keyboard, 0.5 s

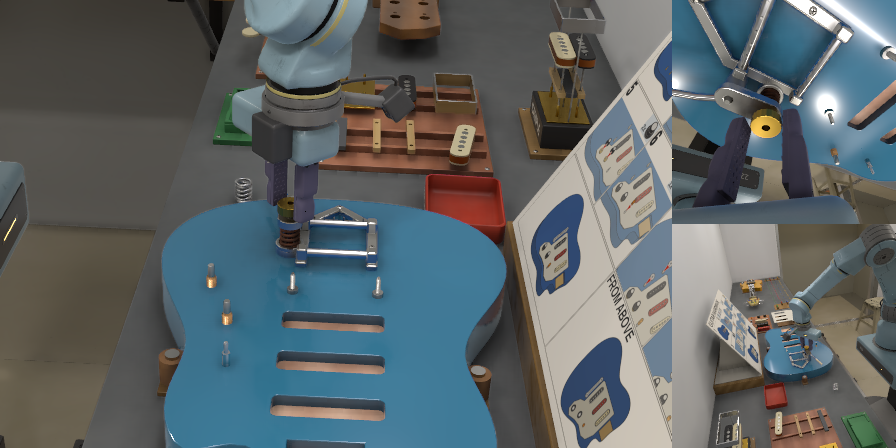R -14 485 870, 0 100 0, 64 0 -77, 28. Base. Camera 583, 2 50 87, 100 -4 0

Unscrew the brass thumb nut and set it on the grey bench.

> a12 e57
